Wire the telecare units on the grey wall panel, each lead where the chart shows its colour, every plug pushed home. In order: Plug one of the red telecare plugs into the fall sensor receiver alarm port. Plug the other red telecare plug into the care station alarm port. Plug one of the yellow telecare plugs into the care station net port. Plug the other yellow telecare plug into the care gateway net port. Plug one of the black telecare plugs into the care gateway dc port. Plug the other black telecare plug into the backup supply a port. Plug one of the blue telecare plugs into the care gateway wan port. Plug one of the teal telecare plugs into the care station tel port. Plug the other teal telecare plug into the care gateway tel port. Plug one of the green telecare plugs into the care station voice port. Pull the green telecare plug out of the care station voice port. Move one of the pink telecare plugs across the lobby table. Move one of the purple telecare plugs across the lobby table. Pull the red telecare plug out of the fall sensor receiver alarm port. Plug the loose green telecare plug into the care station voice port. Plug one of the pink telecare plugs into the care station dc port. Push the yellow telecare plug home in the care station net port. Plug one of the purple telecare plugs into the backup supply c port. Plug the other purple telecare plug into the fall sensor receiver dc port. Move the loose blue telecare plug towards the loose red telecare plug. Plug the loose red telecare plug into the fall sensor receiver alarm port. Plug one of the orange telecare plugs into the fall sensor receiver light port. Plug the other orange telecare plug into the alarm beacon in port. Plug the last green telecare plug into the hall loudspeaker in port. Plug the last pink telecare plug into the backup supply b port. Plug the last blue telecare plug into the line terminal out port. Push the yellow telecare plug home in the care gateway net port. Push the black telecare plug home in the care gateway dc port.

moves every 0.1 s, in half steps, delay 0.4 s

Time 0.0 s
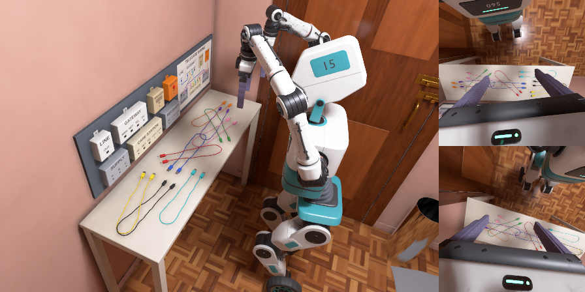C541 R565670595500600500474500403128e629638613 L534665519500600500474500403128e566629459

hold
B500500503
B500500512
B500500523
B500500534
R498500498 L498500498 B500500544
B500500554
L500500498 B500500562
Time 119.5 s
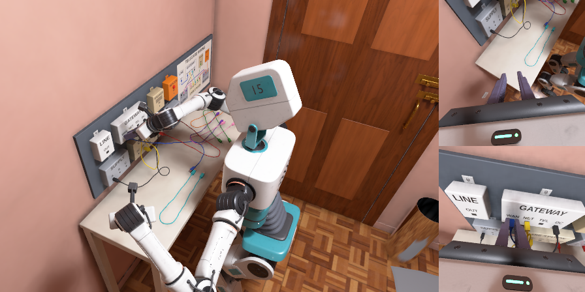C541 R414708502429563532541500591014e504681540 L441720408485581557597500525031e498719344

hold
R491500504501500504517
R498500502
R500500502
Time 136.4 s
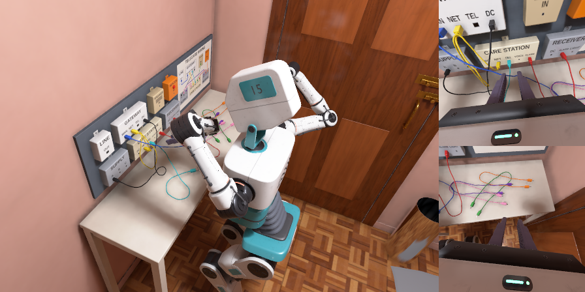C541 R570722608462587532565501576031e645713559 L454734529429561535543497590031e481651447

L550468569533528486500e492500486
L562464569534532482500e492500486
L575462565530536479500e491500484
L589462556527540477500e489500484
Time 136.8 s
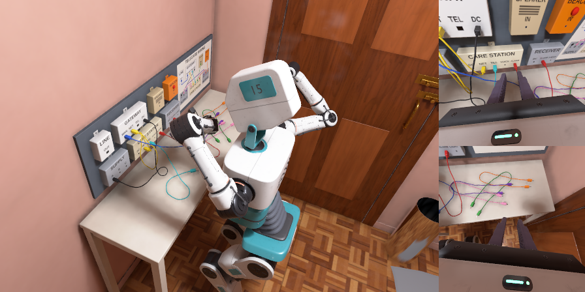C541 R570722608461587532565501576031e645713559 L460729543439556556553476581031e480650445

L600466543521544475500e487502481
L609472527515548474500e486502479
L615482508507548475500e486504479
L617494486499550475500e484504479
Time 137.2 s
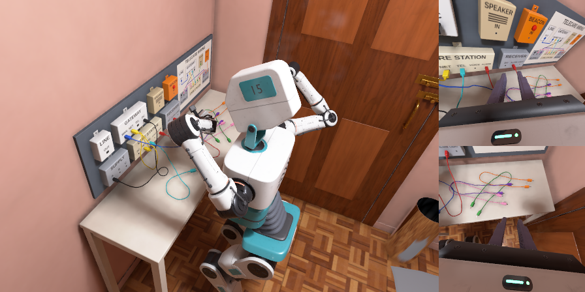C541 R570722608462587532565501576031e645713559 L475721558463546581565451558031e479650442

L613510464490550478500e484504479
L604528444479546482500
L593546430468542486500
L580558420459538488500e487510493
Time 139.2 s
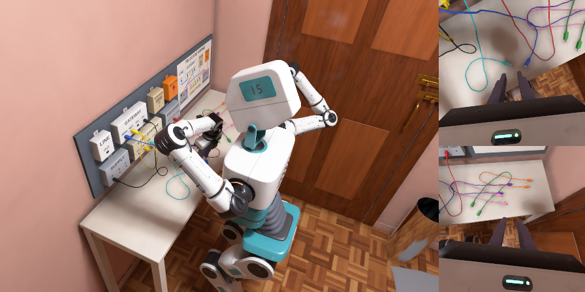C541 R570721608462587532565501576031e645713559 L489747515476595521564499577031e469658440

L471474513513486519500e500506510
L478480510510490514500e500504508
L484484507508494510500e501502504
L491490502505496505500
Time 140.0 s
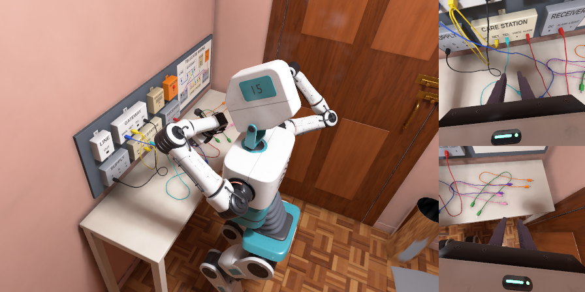C541 R570722608462587532565501576031e645713559 L471735520442577526542500591031e469660444

L504502499500512500500
L505504497500522498500
L507506495498530498500
L509508496498534498500
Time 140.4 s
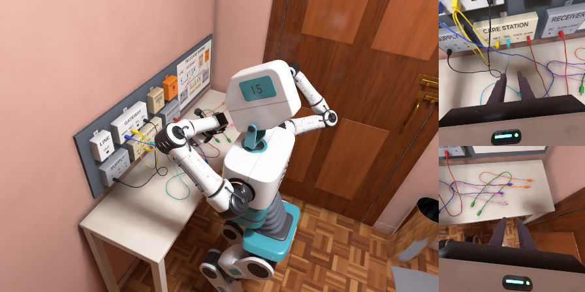C541 R570722608462587532565501576031e645713559 L471735520442577527543500590031e469660443

L511508496498536498500
L509508496496536497500
L509508494496536497500
L509510494496536497500
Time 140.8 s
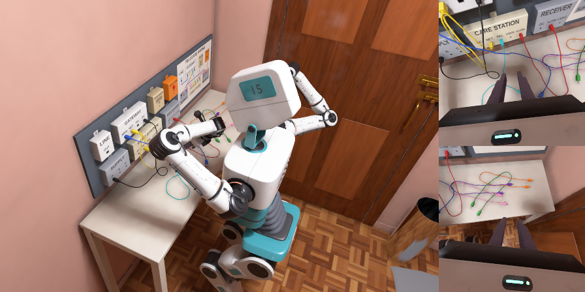C541 R570722608461587532564501576031e645713559 L473736519450578538561500580031e464662435

L509508494498536498500
L511508496498538498500
L511508496496538497500e486522457
L511508494496536499500
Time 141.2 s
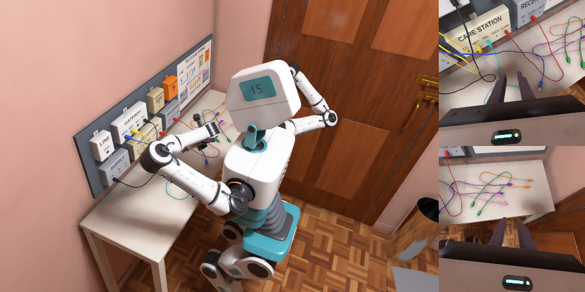C541 R570722608461587532564501576031e645713559 L474738518462579547578500562031e459666427

L511508494496536499500
L511508494496536497500
L509508494496536499500
L510508492496536499500
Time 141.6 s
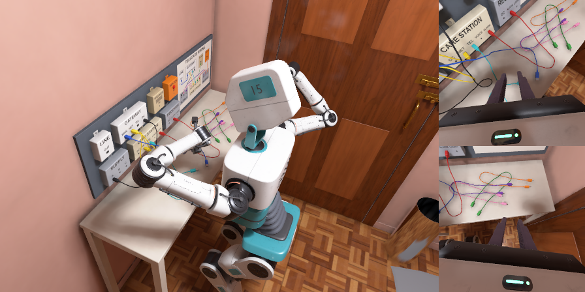C541 R570722608461587532564501576031e645713559 L477740517479581555594501535031e454673415

L512508492498538500500
L511508494498538500500
L511508494496536501500
L511508494496536501500
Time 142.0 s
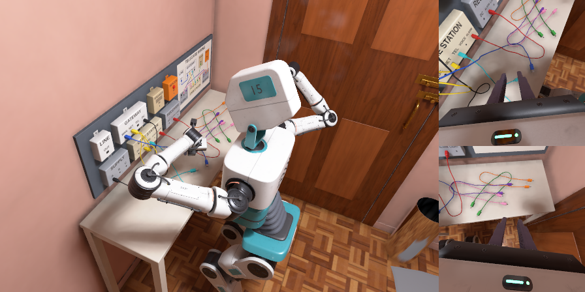C541 R570722608461587532565501576031e645713559 L479741515494583556599500511031e452678410

L510508492496538501500
L510508492498538502500
L512508492498536502500
L512510490496536501500e495514513
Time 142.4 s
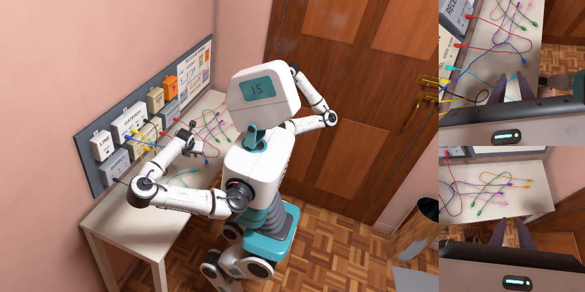C541 R570722608461587532565501576031e645713559 L482743514511584553598500479031e449686407

L512510490496536501500
L510508492498536502500
L510508492498538502500
L510508492498538502500
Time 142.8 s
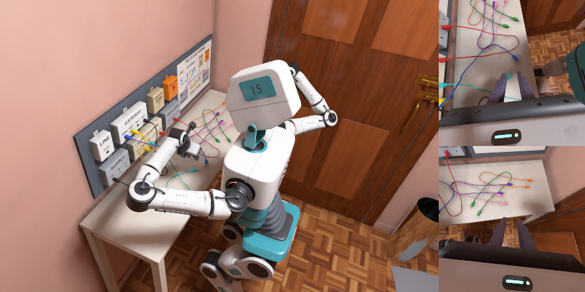C541 R570722608462587532565501576031e645713559 L484745512524585546588500452031e448690408

L505510493497536504500
L490514500497534504500
L471518511498534502500
L452524519498532502500
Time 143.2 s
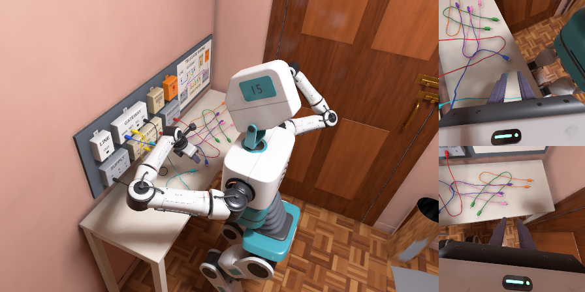C541 R570722608462587532565501576031e645713559 L487747510535587536571500429031e447695413

L438528525499528504500
L447522522499520504500
L465514514500512502500
L482506507500506502500
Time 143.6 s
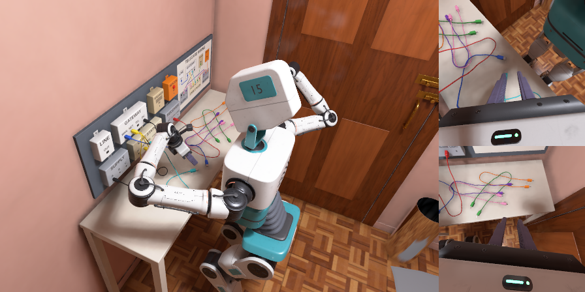C541 R570722608462587532565501576031e645713559 L483750511541588525553500415031e446698418

L495502503
hold
L500500500
hold
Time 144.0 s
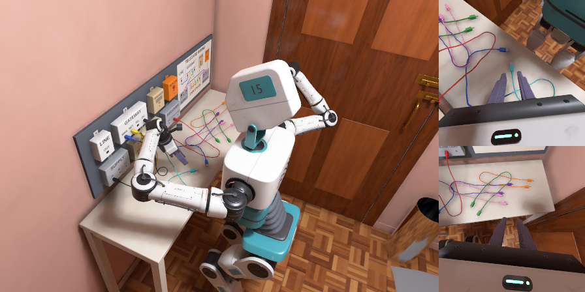C541 R570722608462587532565501576031e645713559 L473754515543588519540500409031e446702427

hold
L517510507500502500500
L534522515500504500500
L543542518500506500500e503512525
L543556518500506500500e503518525
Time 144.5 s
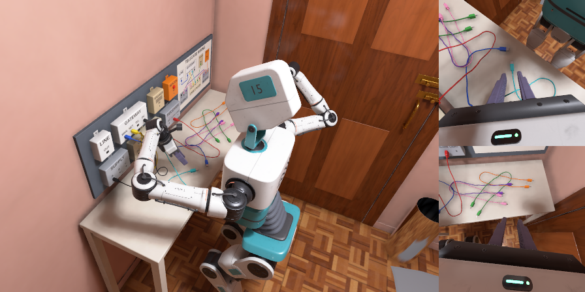C541 R570722608462587532565501576031e645713559 L473754515543588519540500408031e446702428

L530564512
L513564507
L504550503
L500528500
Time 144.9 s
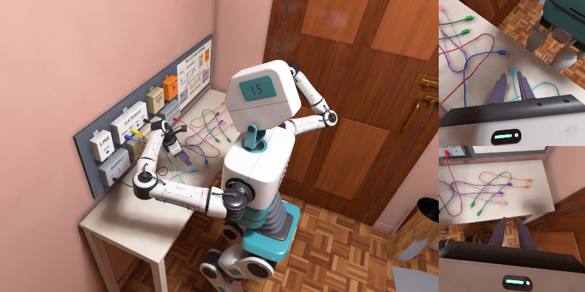C541 R570722608462587532565501576031e645713559 L480761518543589517537500407031e447704432

L500512500
hold
hold
L500500500500500500469
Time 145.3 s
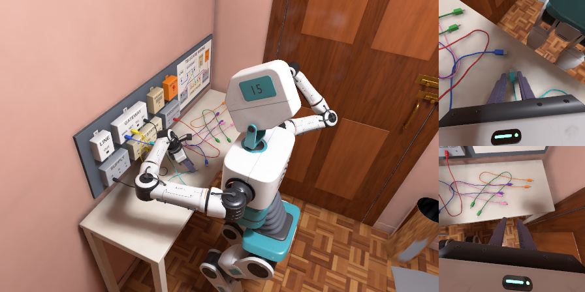C541 R570722608462587532565501576031e645713559 L483773520544588517536500407031e447710433

hold
hold
hold
hold
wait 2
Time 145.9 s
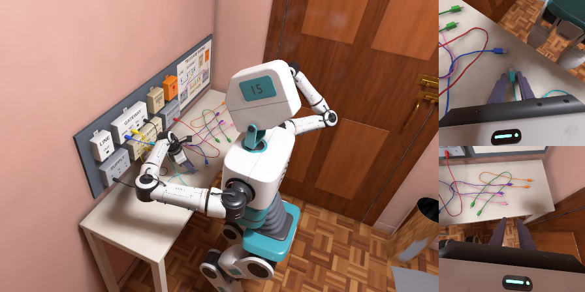C541 R570722608462587532565501576031e645713559 L483774520543588517536500407031e447710433

hold
L502492498
L509484496
L524474490500496500500
L540466483500490500500
L556462474500482500500
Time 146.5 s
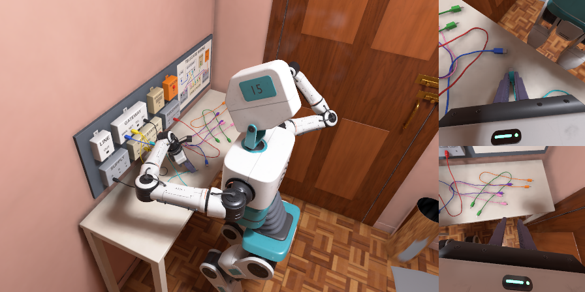C541 R570722608462587532565501576031e645713559 L483774520543588517536500407014e447710433

L561460471500478498500
L541462477500474498500
L515462487500470498500e500464467
L493462497500466498500
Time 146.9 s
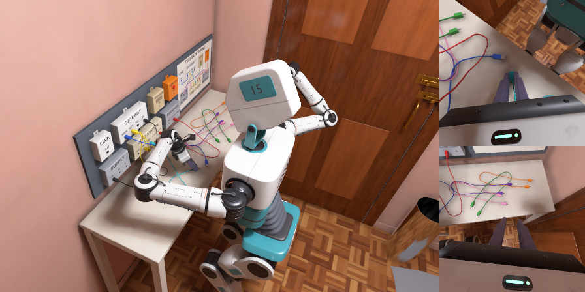C541 R570722608462587532565501576031e645713559 L488769517542589519540500408014e447707431

L478464500500462498500
L469464500500462500500
L467464500500464500500
L467464502498464500500
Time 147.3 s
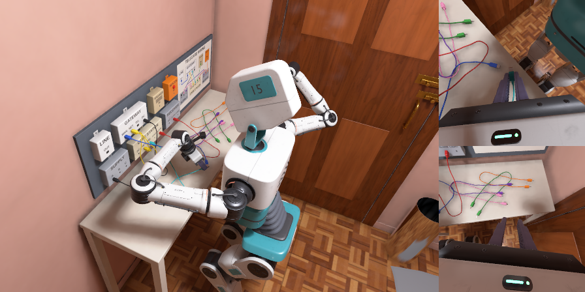C541 R570722608461587532564501576031e645713559 L496759512537588529560501420014e446698421

L469464502500462500500
L469464500500462500500
L468464498500462500500
L467464500500462500500e513462484
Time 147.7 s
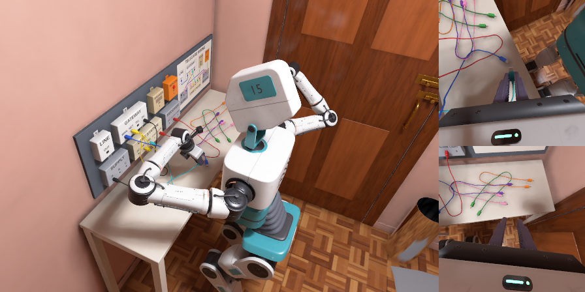C541 R570722608461587532565501576031e645713559 L491752512529588537578500438014e447693416

L469466500500462500500e515460487
L469464500500462500500
L468464498500462502500
L468464498500464502500
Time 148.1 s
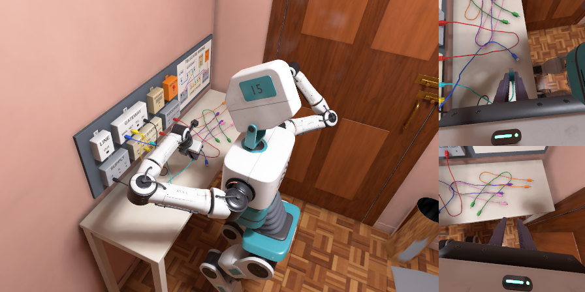C541 R570722608461587532565501576031e645713559 L484744512517588544593500463014e449686411

L468466498500464500500
L467464500500462500500
L468464498500462500500
L468464498500462500500
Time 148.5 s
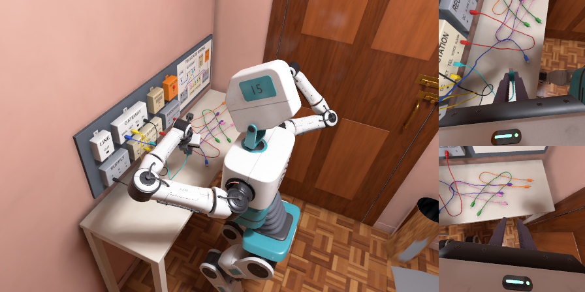C541 R570722608462587532565501576031e645713559 L476735512502588547600500496014e453676409

L468464498500462500500
L470464498500462500500
L468464496500462502500e524464513
L468464496500462502500e524464513
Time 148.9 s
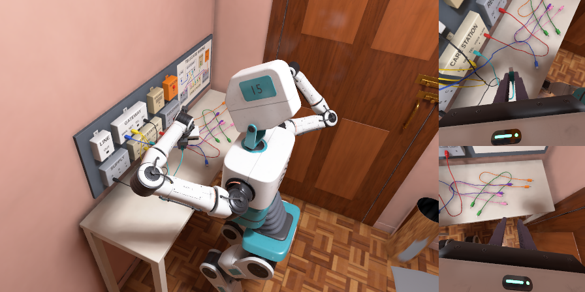C541 R570722608462587532565501576031e645713559 L470728512490588546598500521014e455671409

L470464496500464500500e521468516
L470466496500464500500e521470518
L468466496500462500500
L465466500500462500500
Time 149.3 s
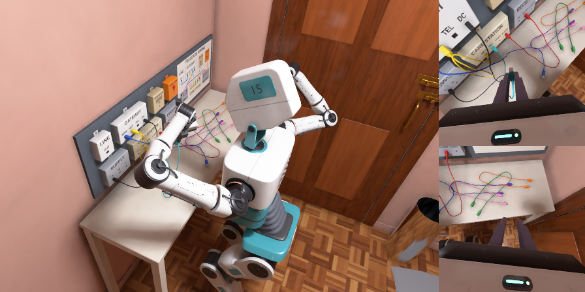C541 R570722608462587532565501576031e645713559 L462719511475588540586500552014e461663412

L459470502500462500500
L445482512500464502500
L433494522500468502500
L425504529500476500500
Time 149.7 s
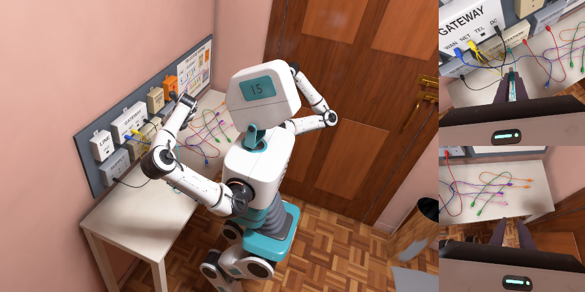C541 R570722608462587532565501576031e645713559 L456712511467588533570500571014e464658415

L427508531500484500500
L442506526502492502500
L460504517
L480502508
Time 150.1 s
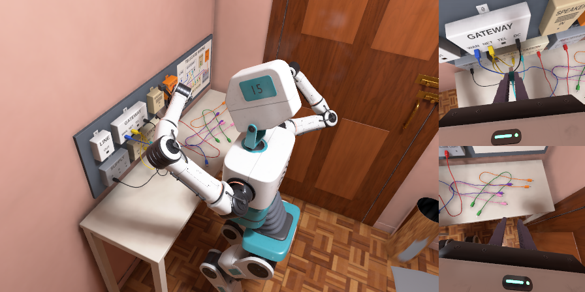C541 R570722608462587532565501576031e645713559 L444708513459588522548500588014e467656423

L493500503500500500500
hold
L502500500
hold
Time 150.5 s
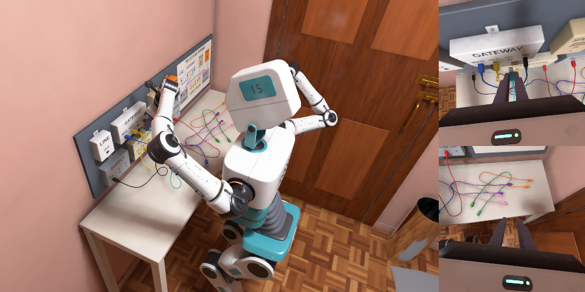C541 R570722608462587532565501576031e645713559 L430709519457588519541500591014e465659431

hold
hold
hold
L491500504
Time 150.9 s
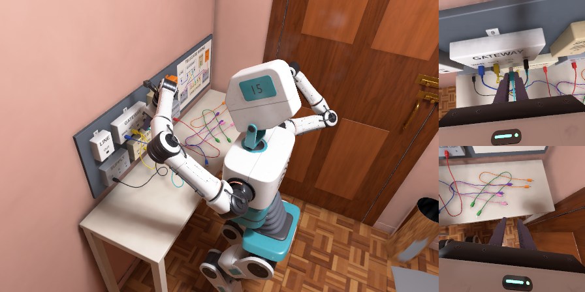C541 R570722608462587532565501576031e645713559 L430709519457588519541500591014e465659432

L482500509
L482500509
L489500506
L491500504
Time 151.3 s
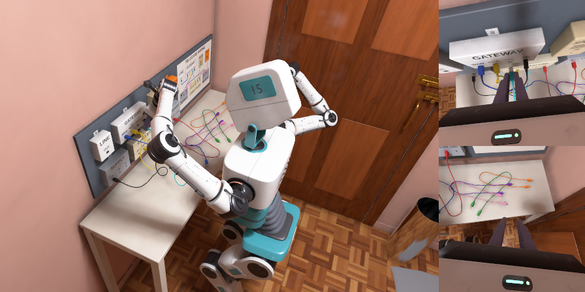C541 R570722608462587532565501576031e645713559 L430709519457588519541500591014e465659432

L491500504
L489500504
L491500504
L493500503
